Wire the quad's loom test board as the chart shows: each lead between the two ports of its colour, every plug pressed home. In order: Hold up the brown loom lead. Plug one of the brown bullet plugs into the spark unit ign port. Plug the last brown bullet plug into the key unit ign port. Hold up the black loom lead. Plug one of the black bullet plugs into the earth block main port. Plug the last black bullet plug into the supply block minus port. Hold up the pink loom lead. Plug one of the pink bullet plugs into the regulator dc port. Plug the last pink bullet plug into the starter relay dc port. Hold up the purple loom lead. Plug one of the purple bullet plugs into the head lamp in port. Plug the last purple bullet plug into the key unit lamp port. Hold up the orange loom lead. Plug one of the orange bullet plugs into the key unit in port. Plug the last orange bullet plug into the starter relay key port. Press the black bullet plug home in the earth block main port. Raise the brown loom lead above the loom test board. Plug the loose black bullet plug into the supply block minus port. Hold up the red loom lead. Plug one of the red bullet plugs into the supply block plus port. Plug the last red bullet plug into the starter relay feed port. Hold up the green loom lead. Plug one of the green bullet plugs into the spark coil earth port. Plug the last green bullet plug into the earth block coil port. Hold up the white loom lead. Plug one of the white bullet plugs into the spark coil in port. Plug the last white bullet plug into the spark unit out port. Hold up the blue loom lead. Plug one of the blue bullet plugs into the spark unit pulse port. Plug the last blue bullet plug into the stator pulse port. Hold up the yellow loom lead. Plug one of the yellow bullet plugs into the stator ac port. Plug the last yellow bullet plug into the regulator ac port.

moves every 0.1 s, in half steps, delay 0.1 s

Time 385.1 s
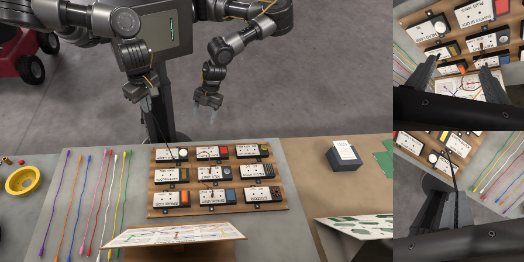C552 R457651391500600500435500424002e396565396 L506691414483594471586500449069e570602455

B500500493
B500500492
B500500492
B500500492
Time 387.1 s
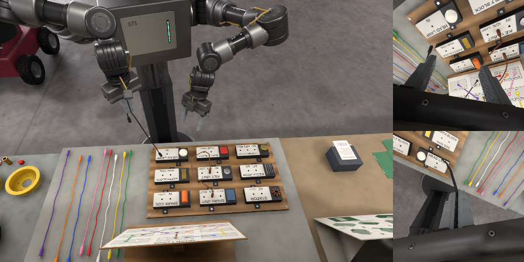C552 R441651390500600500426500433003e381565402 L493691407479594473579500439069e562602440

B500500493
B500500493
B500500493
B500500494
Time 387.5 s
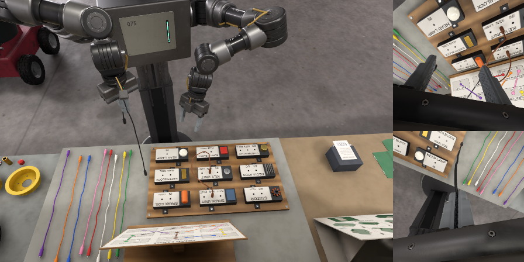C552 R438651390500600500424500434003e379565404 L491691406479594474578500437069e561602437

B500500495
B500500495
B500500495
B500500496
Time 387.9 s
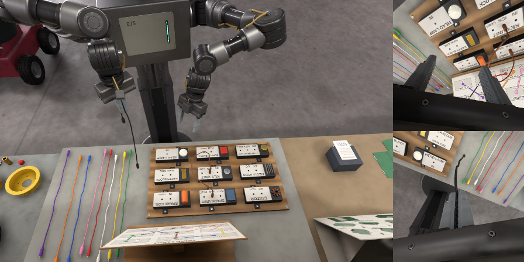C552 R437651390500600500423500436003e377565404 L489691405478594474577500436069e559602435

B500500497
B500500497
hold
B500500498
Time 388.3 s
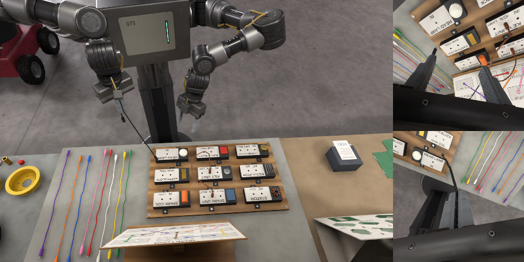C552 R436651390500600500423500436003e376565405 L488691405478594474576500435069e559602434

hold
B500500497
B500500486
B500500468
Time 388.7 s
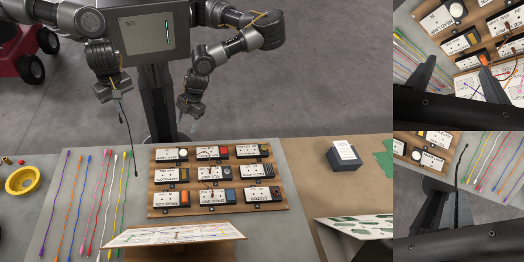C552 R434650390500600500422500437003e375565406 L487691404478594474575500434069e558602433

R496500500 B500500452
R490500499 L492498499 B500500445
B500500447
B500500459
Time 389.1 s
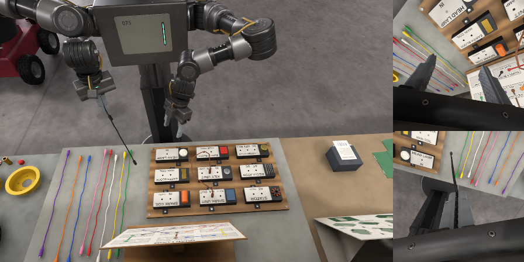C552 R415651393500600500414500450003e359565417 L470691398474594478565500424069e544602416

B500500478
L510500501
R512500501
R508500499
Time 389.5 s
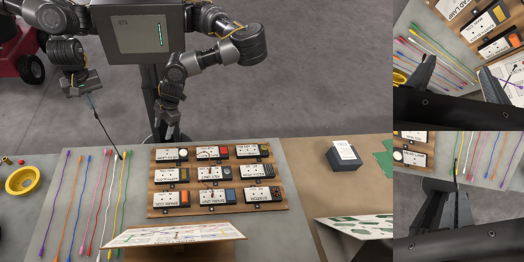C552 R411650394500600500412500453003e356565421 L466691397473594479562500421069e540602412

hold
hold
hold
hold
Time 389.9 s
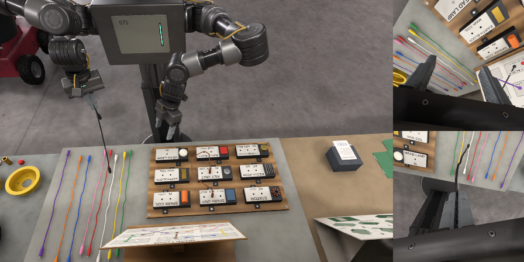C552 R410651394500600500412500453003e356565420 L465691397473594479562500421069e541602412

hold
hold
hold
hold
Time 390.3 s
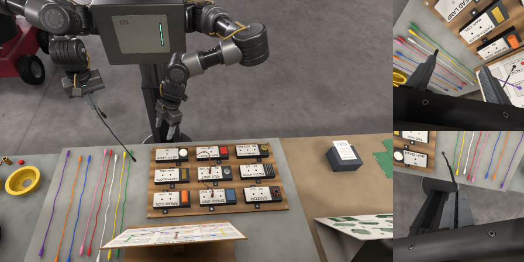C552 R411651394500600500412500453003e356565420 L466691397473594479562500421069e541602412

hold
hold
R502520502 L511508511
R504544502 L516522519498498500500
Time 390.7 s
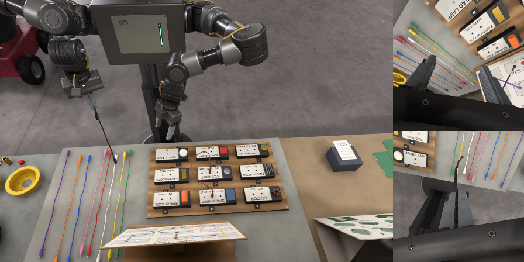C552 R411652394500600500412500453003e356566420 L466692398473594479562500421069e541602413

R502564500 L495550512498492502500
R502572498 L466578501496488504500
R500576498 L443602493496486504500
R500576500 L435610490494486505500e431598472
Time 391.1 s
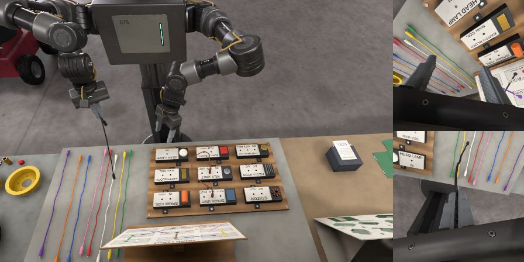C552 R412666394500600500412500453003e357575414 L462706399473593475567500426069e535615408

R500576502 L431610490495486507500e430598480
R502570502 L427604493495488507500e427598489
R504546502 L419598493494490505500e419594493
R502520502 L413590490496494502500e414584500
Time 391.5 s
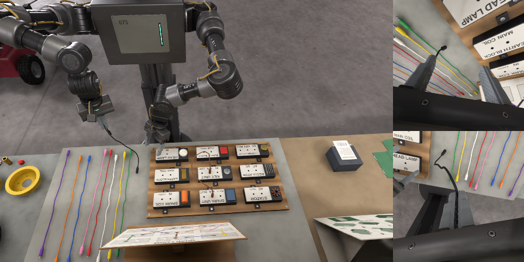C552 R412680394500600500412500453003e358583408 L446728397472591470573500432069e519635405

R500492500 L413576490498496502500e414568506
R498478502 L417562491
R500474502 L435544494
R500480502500498500500 L457528496
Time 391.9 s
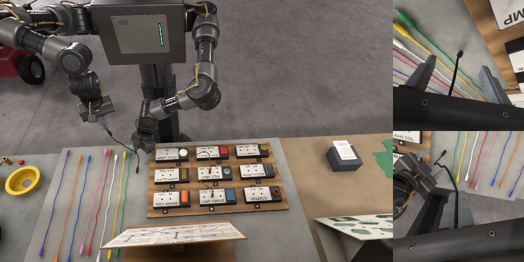C552 R412677394500600500412500453003e358582409 L430742395472591469575500434069e504647407

R502484500 L482512498
R502486500 L494502499
R502490500
L500500500
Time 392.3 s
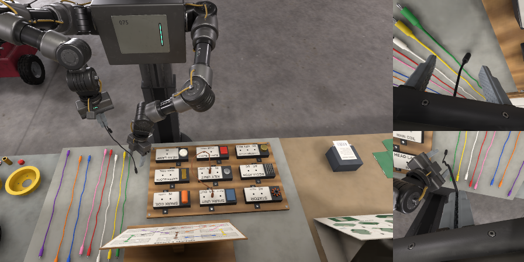C552 R412674394500600500412500452003e357580410 L427743395472591469575500433069e501649407

hold
hold
hold
hold
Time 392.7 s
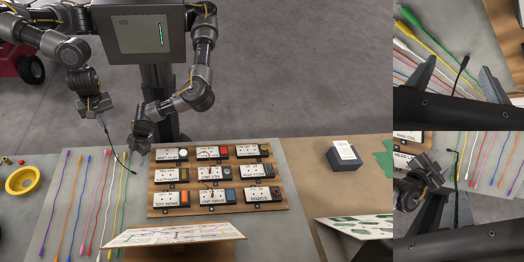C552 R412674394500600500412500452003e357580410 L427743395472591469575500433069e501649407

hold
hold
hold
hold
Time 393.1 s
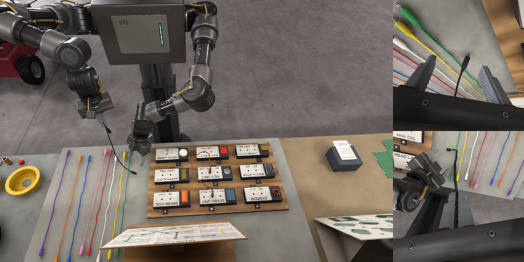C552 R412674394500600500412500452003e358580410 L427743395472591469575500433069e501649407

hold
hold
hold
hold
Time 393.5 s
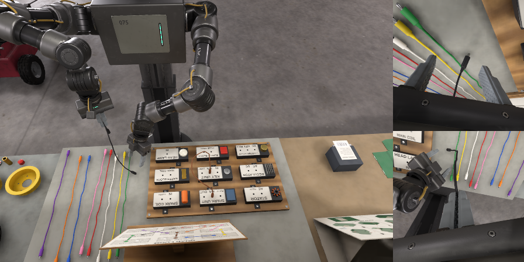C552 R412674394500600500412500452003e358580410 L428743395472591469575500433069e501649407

hold
hold
hold
hold
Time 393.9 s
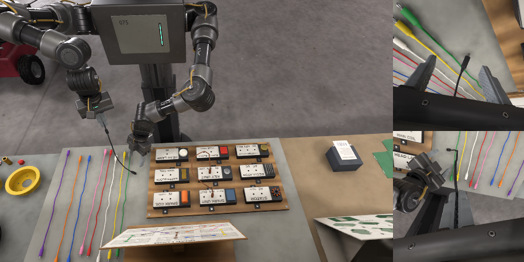C552 R412674394500600500412500452003e358580410 L427743395472591469575500433069e501649407

hold
hold
hold
hold
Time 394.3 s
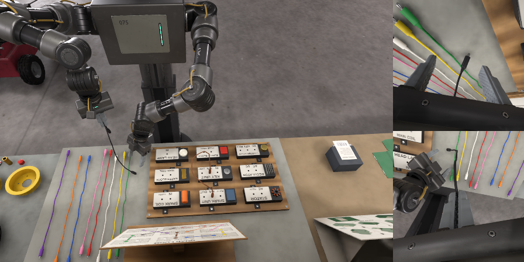C552 R412674394500600500412500452003e358580410 L427743395472591469575500433069e501649407

hold
hold
hold
hold
